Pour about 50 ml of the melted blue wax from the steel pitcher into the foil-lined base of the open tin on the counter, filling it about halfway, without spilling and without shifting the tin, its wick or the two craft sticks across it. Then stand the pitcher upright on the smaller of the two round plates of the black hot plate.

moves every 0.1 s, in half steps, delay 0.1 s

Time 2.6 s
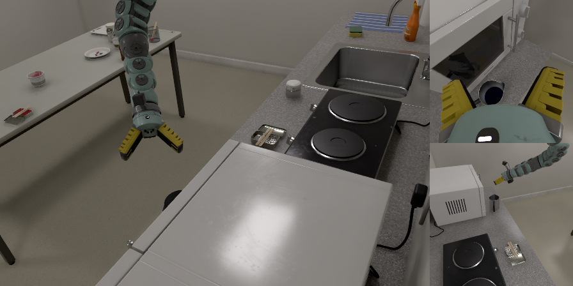C536 R457627422521552417405492471087e436578498

R547544605520460507500
R539536590519468506500
R530526573515474504500e501494530
R522518555512480502500
R514510530506488500500
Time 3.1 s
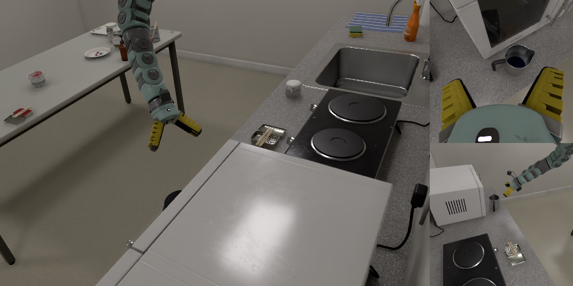C536 R466637446539565435418493443087e436577511

R505504512503494500500
hold
hold
hold
R500506500e502508501
R500522500e502522501
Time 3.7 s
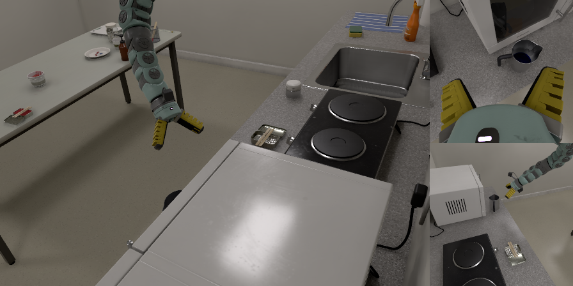C536 R467637449541567438420494440087e437577512

R500538500e503538500
R501550498e507548501
R500548500e507548501
R497540500e500540500
R499536502e497536500
